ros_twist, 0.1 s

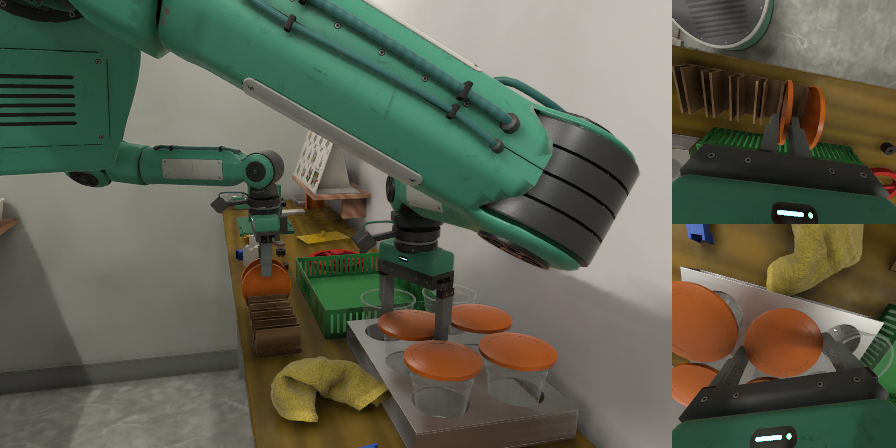R 528 -84 114, 1 1 -100, -14 99 1, 102. L 449 304 100, 0 0 -100, 28 96 0, 14. Base. Camera 45 -685 452, 49 84 -23, 87 -50 0

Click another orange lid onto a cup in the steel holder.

right_twist: {linear: {x: -0.001, y: -0.003, z: -0.016}, angular: {x: 0.00, y: 0.00, z: 0.00}}
right_gripper: {position: 0.092}
left_twist: {linear: {x: -0.002, y: -0.003, z: -0.006}, angular: {x: 0.00, y: 0.00, z: 0.00}}
left_gripper: {position: 0.013}
cmd_vel: {linear: {x: 0.000, y: 0.000}, angular: {z: 0.00}}
